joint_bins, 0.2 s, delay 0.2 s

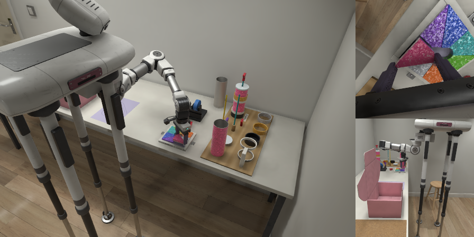R joints -7 96 105 132 95 76 80, 429 -293 56, 0 1 -100, 43 90 1, 77. Torso joints 666. Base. Camera -443 -884 1003, 65 46 -61, 58 -81 0

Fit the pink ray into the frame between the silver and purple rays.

128 127 129 128 129 128 128 166 128 128 128 128
